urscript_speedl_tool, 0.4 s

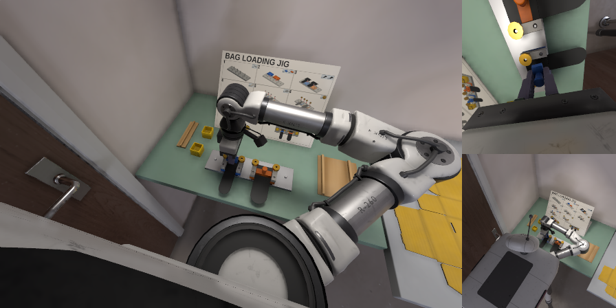R 6 471 332, 0 100 -1, -29 -1 -96, 19. Base. Camera 1371, 0 81 59, 100 0 0

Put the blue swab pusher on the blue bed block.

speedl(in_tool([-0.001, 0.002, 0.056, 0.00, 0.00, 0.01]), a=5)
rq_move(255)
set_base([0.000, 0.000, 0.000])
